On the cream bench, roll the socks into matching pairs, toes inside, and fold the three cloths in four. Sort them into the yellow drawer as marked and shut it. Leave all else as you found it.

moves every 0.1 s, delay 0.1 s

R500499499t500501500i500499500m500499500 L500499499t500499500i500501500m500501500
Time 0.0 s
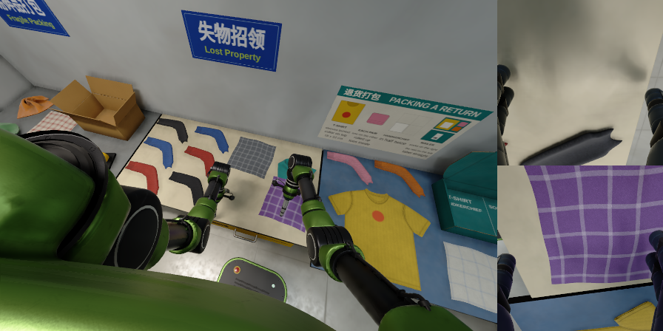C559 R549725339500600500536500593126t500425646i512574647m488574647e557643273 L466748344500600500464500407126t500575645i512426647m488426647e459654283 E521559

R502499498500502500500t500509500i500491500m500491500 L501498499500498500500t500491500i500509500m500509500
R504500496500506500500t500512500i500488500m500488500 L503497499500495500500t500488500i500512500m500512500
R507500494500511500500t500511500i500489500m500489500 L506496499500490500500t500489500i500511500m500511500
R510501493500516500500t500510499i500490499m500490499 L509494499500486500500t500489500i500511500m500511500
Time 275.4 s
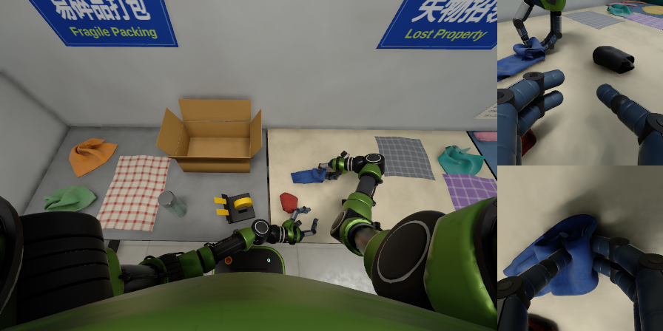C562 R596721356471595513587531461017t500483646i512516647m488518647e579648275 L567706300578524557559500419032t500525646i512476647m488476647e444655245 E500562

R495495501498499494500t500506500i500494500m500494500
R495496501498499494500t500507499i500494499m500494499
R495496501497499494500t500507499i500493499m500494499
R496496501497499494500t500508499i500493499m500493499
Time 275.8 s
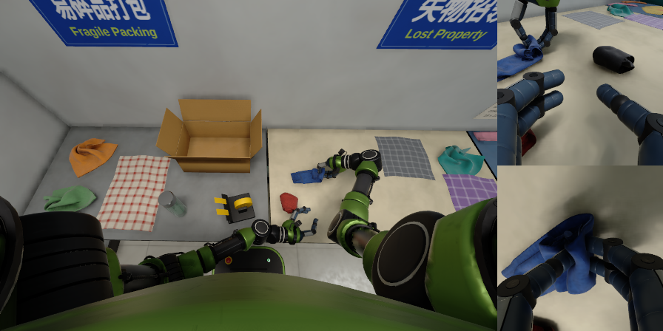C562 R594720357478597510589524462007t500488646i512512647m488513647e577649275 L567706300578524557559500419032t500525646i512476647m488476647e444655245 E500562

R497496500498498494500t500502499i500493499
R498497500498498494500i500495499m500493500
R499497499498498495500i500497498m500492499
Rm500492498
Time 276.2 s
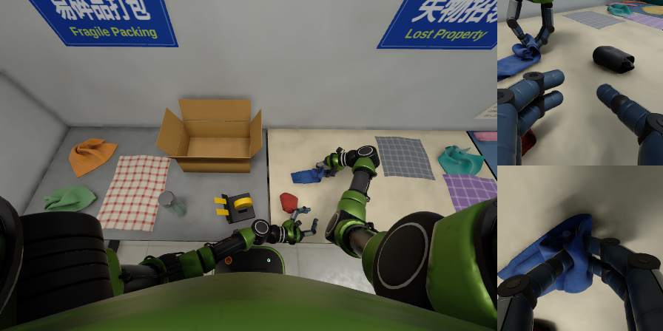C562 R594719357485599506591517463006t500487647i512510648m488510648e575650274 L567706300578524557559500419032t500525646i512476647m488476647e444655245 E500562

R499498499499500498500m500491498
Rt500506498i500495499m500495498
Rt500510496i500492497m500493496
Rt500511495i500491497m500492496
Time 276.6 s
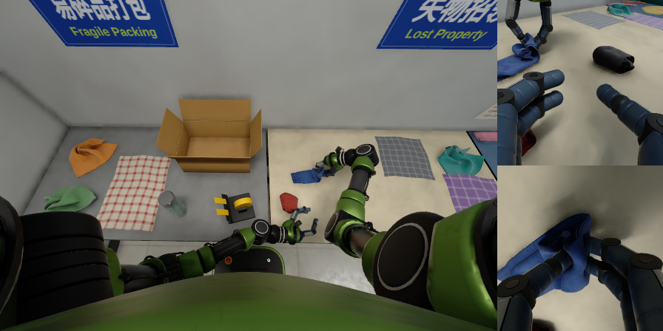C562 R594719357487599505592514463005t500487647i512510648m488508648e574650274 L567706300578524557559500419032t500525646i512476647m488476647e444655245 E500562

hold
Rt500510496
hold
R501499499500499499500
R504498499500498498500
R507497499499497497500
R510497498499497497500
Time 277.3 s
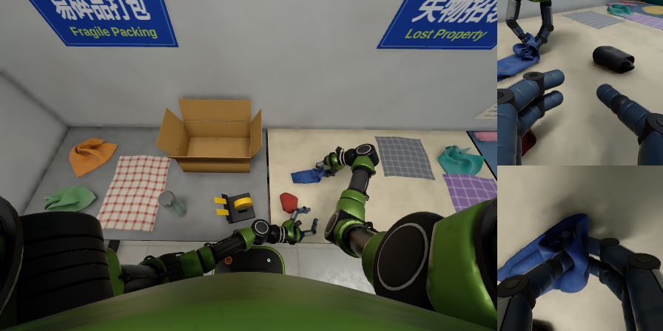C562 R595719357488599505592513464004t500488646i512509647m488508648e575649275 L567706300578524557559500419032t500525646i512476647m488476647e444655245 E500562

R511496498499496496500
R510495498498496494500
R505493500497495490500
R500492500496494487500
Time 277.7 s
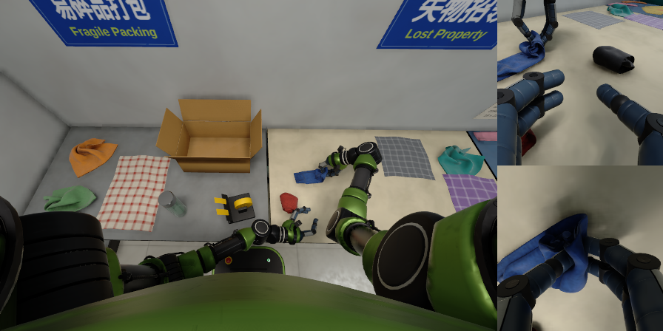C562 R599718356492600503594508468004t500488646i512509647m488508648e576649276 L567706300578524557559500419032t500525646i512476647m488476647e444655245 E500562

R495492500496494485500
R492491500496494485500
R490491500497494485500
R489492499497494485500
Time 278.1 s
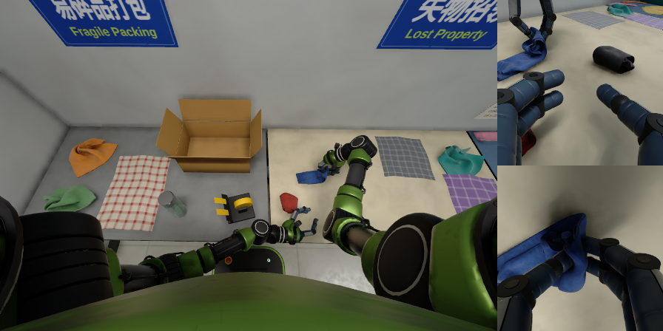C562 R598715356509600498596491475004t500488646i512509647m488508648e572649276 L567706300578524557559500419032t500525646i512476647m488476647e444655245 E500562

R488493499497494485500
R488493500497494485500
R487494500497493485500
R487495499498493485500
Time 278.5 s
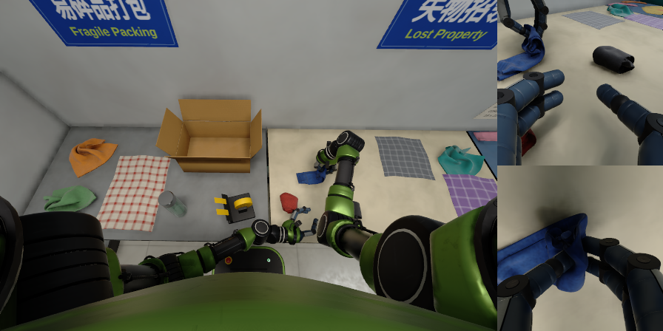C562 R595713357527596495595473483003t500488646i512509647m488508648e568650275 L567706300578524557559500419032t500525646i512476647m488476647e444655245 E500562

R486497498498492485500
R485498498499492485500
R485499498499492485500
R485500497499492485500
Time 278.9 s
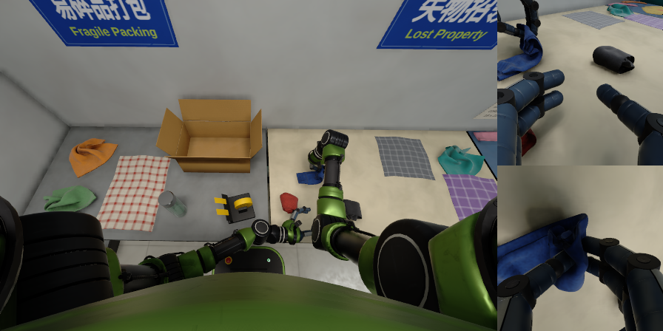C562 R591711357545589496589455492003t500488646i512509647m488508648e564651273 L567706300578524557559500419032t500525646i512476647m488476647e444655245 E500562

R485502497500493486500
R485503498500493486500
R485504497500493486500
R486505497501493486500
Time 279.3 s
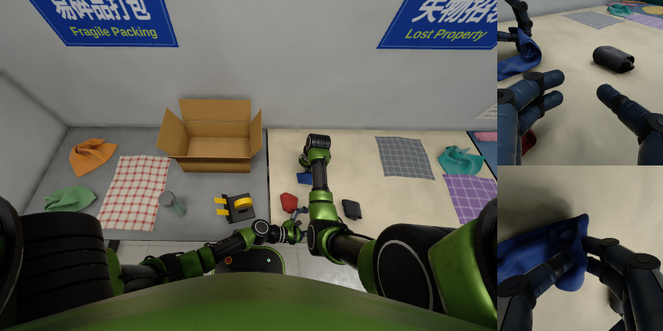C562 R586712356560580500580440500003t500489646i512509647m488508648e560652270 L567706300578524557559500419032t500525646i512476647m488476647e444655245 E500562

R487507496501493487500
R488508496501494488500
R490508496501495491500
R493506498501496493500
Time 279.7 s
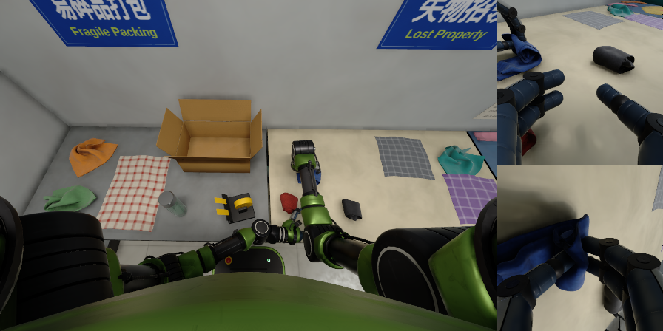C562 R582714355572569506569428506003t500489646i512509647m488508648e557653267 L567706300578524557559500419032t500525646i512476647m488476647e444655245 E500562

R496504498
hold
R499500499
hold
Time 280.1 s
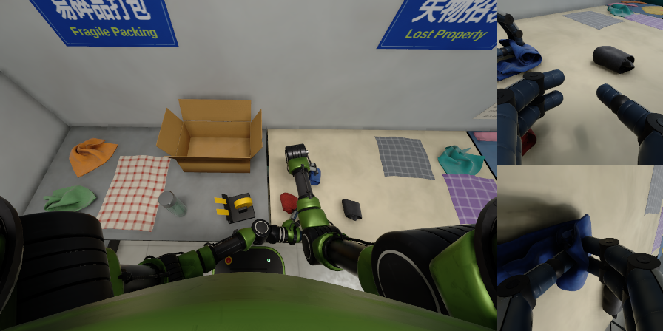C562 R581716355576565509564424508003t500489646i512509647m488508648e556653266 L567706300578524557559500419032t500525646i512476647m488476647e444655245 E500562

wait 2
R499500499499500507500t500506497i500495497m500494497
R498501498498500515500t500496499i500505499m500504499
R497500498497500521500t500485500i500515499m500516499
R496499498497500523500t500482500i500518500m500519499
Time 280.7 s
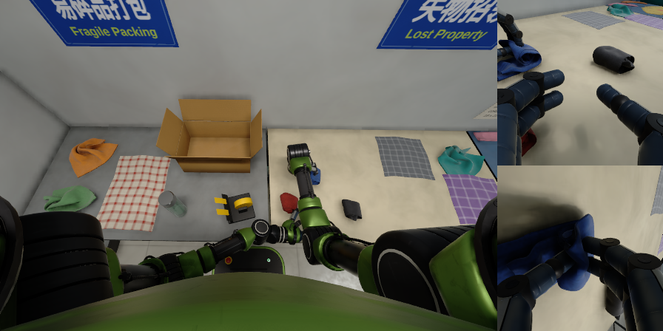C562 R580716355571570508570429509005t500488645i512510647m488509648e557653266 L567706300578524557559500419032t500525646i512476647m488476647e444655245 E500562

R495497499497500523500t500483500i500516500m500519499
R495498499498500523500t500492500i500509500m500510500
R494497499498500523500t500498500i500503500m500504500
R494498499497500523500
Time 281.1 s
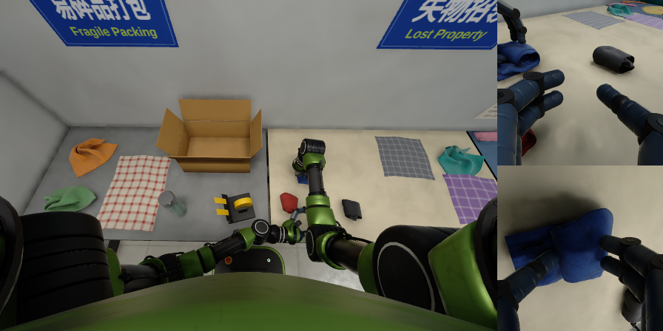C562 R578717355549587506587451511042t500469645i512528647m488529647e560653267 L567706300578524557559500419032t500525646i512476647m488476647e444655245 E500562

R493498499497500523500m500499500
R493498499497500523500
R493498498497500523500
R493498498497500523500
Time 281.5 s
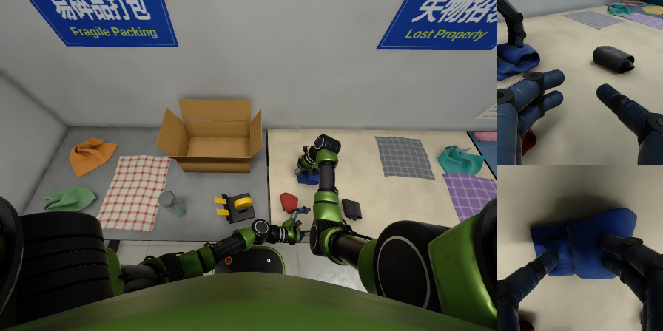C562 R575716354522597503597478512041t500470646i512528647m488529647e563652270 L567706300578524557559500419032t500525646i512476647m488476647e444655245 E500562

R494497499497500522500
R494497499497500522500
R496497499498500518500
R497496499498501514500
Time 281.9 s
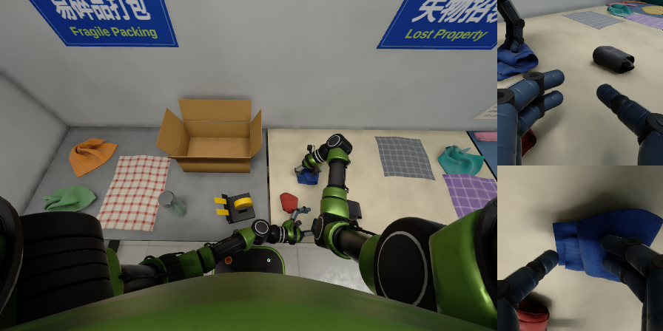C562 R572716354495600499599505512041t500470646i512528647m488529647e567651275 L567706300578524557559500419032t500525646i512476647m488476647e444655245 E500562

R498492499499503509500
R500488500499505506500
R504486500500506504500
R509486500500506503500
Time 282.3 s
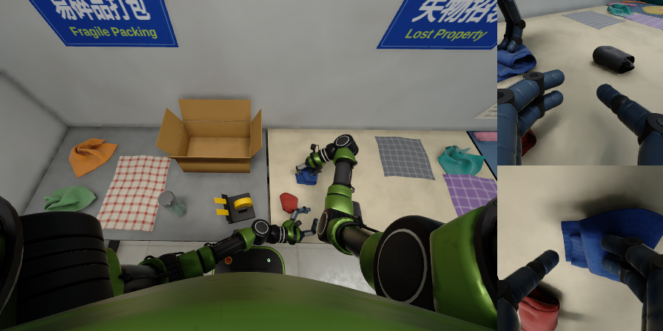C562 R571714354481598498598519509041t500470646i512528647m488529647e569650276 L567706300578524557559500419032t500525646i512476647m488476647e444655245 E500562

R516488500500506503500
R522491501500507504500
R526494501500507504500
R527497501500507504500
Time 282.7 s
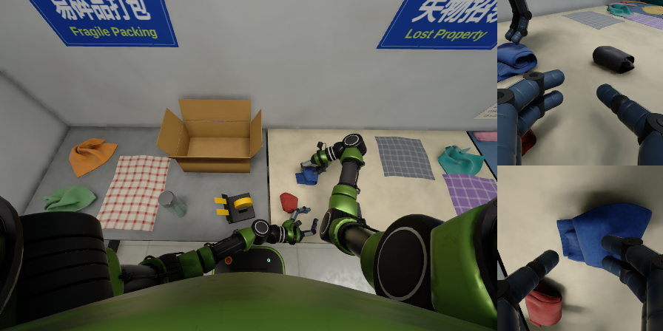C562 R576709355477597500597523502041t500470646i512528647m488529647e571649277 L567706300578524557559500419032t500525646i512476647m488476647e444655245 E500562

R527500501500506503500
R524502501500506503500
R520506500500506503500
R515508500500506503500
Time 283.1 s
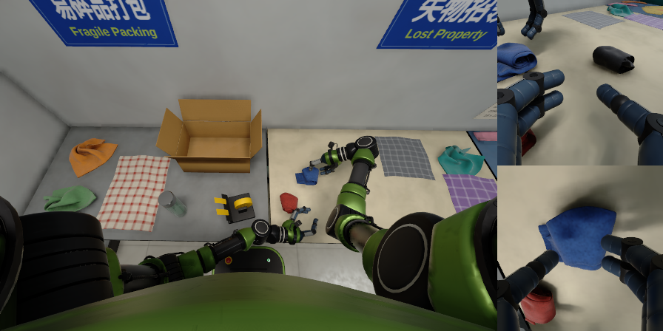C562 R585709355472596502596528494041t500470646i512528647m488529647e576648279 L567706300578524557559500419032t500525646i512476647m488476647e444655245 E500562

R509507499500505502500
hold
R500500500501501500500
hold
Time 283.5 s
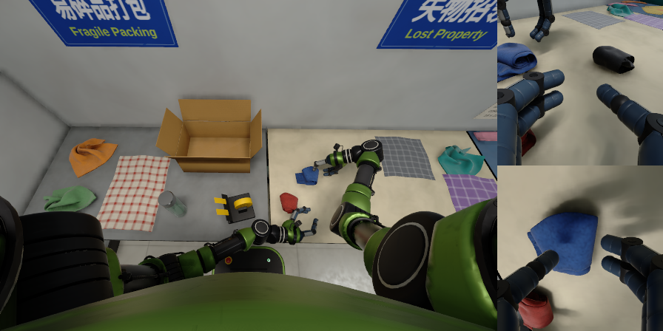C562 R590712355469595503594531488041t500470646i512528647m488529647e578647279 L567706300578524557559500419032t500525646i512476647m488476647e444655245 E500562

hold
R495502497500505501500
R492506496500509503500
R491510495500509503500
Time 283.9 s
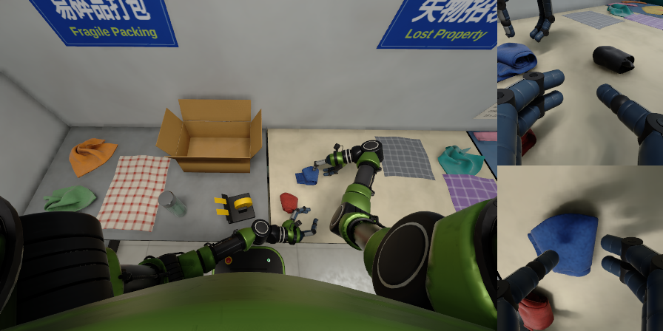C562 R589712355469595504594531487041t500470646i512528647m488529647e578647279 L567706300578524557559500419032t500525646i512476647m488476647e444655245 E500562

R493512496501506502500
R496514497501503501500
R498515498
R499515499
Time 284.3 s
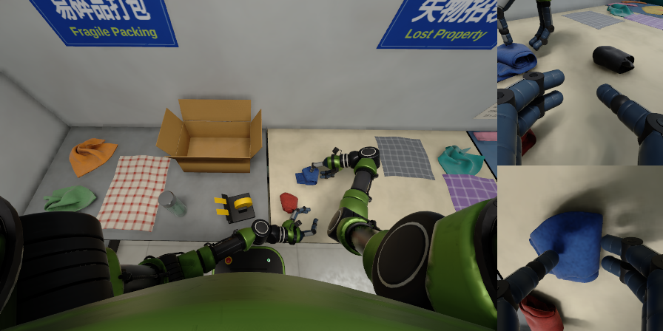C562 R587716355467594507592534479041t500470646i512528647m488529647e577649276 L567706300578524557559500419032t500525646i512476647m488476647e444655245 E500562

R499514499
R499510499
hold
hold
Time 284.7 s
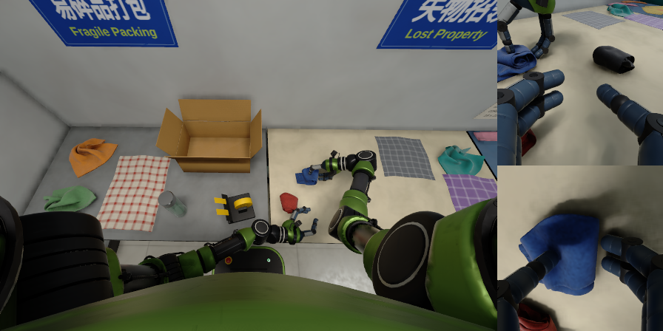C562 R587722354466594508591535479041t500470646i512528647m488529647e577648277 L567706300578524557559500419032t500525646i512476647m488476647e444655245 E500562

hold
R497499499t500504500i500495500m500496500
R495499499t500505500m500495500
R494498500t500505500i500495500m500495500
R495497500500499500500t500505500i500495500m500495500
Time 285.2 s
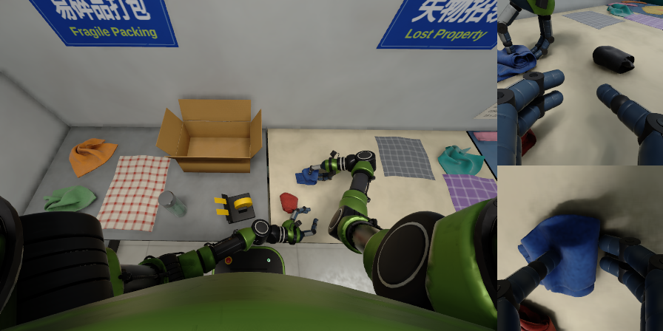C562 R586722354466594508591534479036t500473646i512525647m488526647e577648277 L567706300578524557559500419032t500525646i512476647m488476647e444655245 E500562

R496496500t500505500i500495500m500495500
R496496500t500505500i500495500m500495500
R496496500500499498500t500505500i500494500m500495500
R495496500499499496500t500505500i500494500m500495500
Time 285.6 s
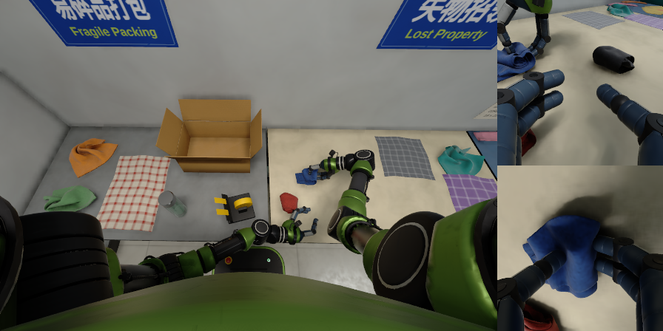C562 R585721355466594507592534480025t500478646i512520647m488520647e577648277 L567706300578524557559500419032t500525646i512476647m488476647e444655245 E500562

R495496500499498495500t500505500i500494500m500495500
R494495500499498494500t500505500i500494500m500494500
R495496500499499494500t500506500i500494500m500494500
R495496501499499494500t500506500i500494500m500494500
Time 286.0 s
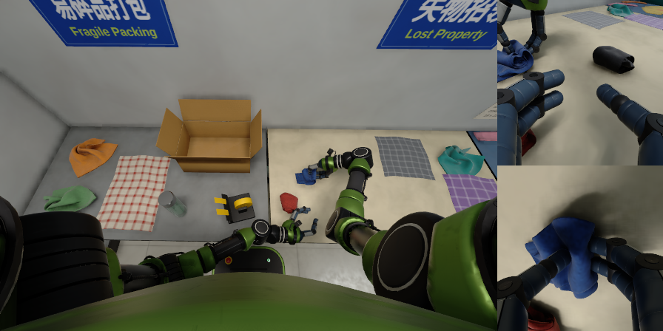C562 R584720355471596506594529481015t500483646i512514647m488515647e575649276 L567706300578524557559500419032t500525646i512476647m488476647e444655245 E500562

R495496500499499495500t500506499i500493499m500494499
R496496500499499495500t500507499i500492499m500493499
R497497500499499494500t500502499i500492499m500492499
R498497500499499494500i500492499
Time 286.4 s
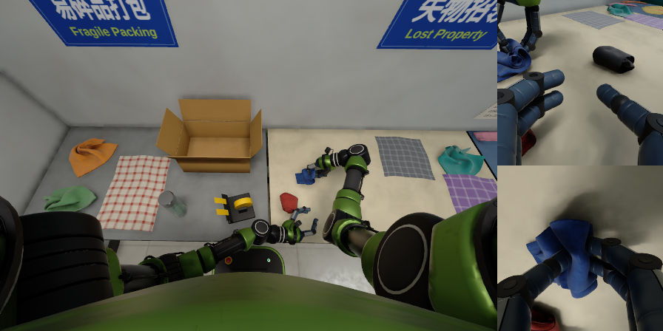C562 R582719355478597504596523482008t500486647i512511648m488512648e573650275 L567706300578524557559500419032t500525646i512476647m488476647e444655245 E500562

R498497499499498494500i500497498m500492498
R499497499499498495500m500491498
R499498499500499496500
Ri500496498m500496498
